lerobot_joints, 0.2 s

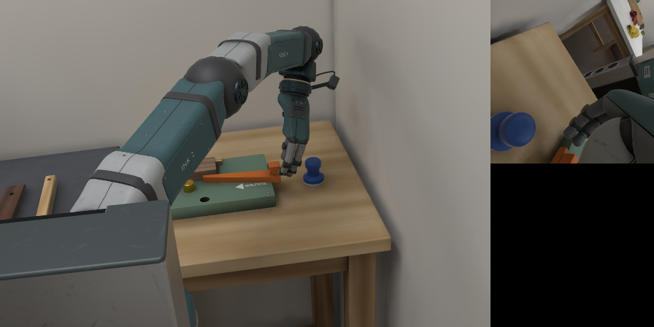R joints 30 68 36 109 146, 571 -287 65, 15 31 -94, -99 5 -15, 38, tips 15 20 125, 21 73 125, 4 74 125. Torso joints 639. Base. Camera -573 -188 700, 88 -1 -48, -6 -99 -9
{"j1.pos": 29.9, "j2.pos": 68.2, "j3.pos": 36.0, "j4.pos": 108.8, "j5.pos": 145.5, "grip.pos": 39, "thumb_x.pos": 15.0, "thumb_y.pos": 20.4, "thumb_z.pos": 124.5, "index_x.pos": 21.3, "index_y.pos": 73.0, "index_z.pos": 125.5, "middle_x.pos": 4.0, "middle_y.pos": 73.6, "middle_z.pos": 125.4, "t1.pos": 638.8, "forward.pos": 0.0, "left.pos": 0.0, "turn_left.pos": 0.0}

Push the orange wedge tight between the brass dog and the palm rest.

{"j1.pos": 31.1, "j2.pos": 62.4, "j3.pos": 44.4, "j4.pos": 101.3, "j5.pos": 134.3, "grip.pos": 42, "thumb_x.pos": 15.2, "thumb_y.pos": 18.9, "thumb_z.pos": 124.5, "index_x.pos": 21.3, "index_y.pos": 74.0, "index_z.pos": 125.5, "middle_x.pos": 4.1, "middle_y.pos": 74.7, "middle_z.pos": 125.4, "t1.pos": 638.9, "forward.pos": 0.0, "left.pos": 0.0, "turn_left.pos": 0.0}
